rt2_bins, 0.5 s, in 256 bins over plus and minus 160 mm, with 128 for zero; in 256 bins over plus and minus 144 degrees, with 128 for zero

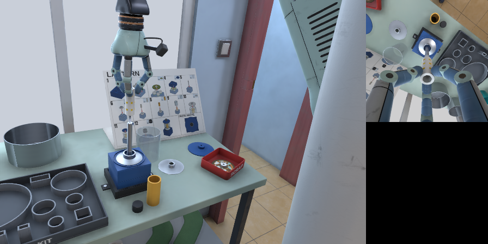R 499 173 301, 0 0 -100, -7 100 0, 19, tips 0 -17 146, 14 8 146, -17 9 146. Camera -107 358 503, 79 -46 -41, -46 -88 10

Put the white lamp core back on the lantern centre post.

0 128 128 92 128 128 128 247 128 128 128 128 128 128 128 128 128
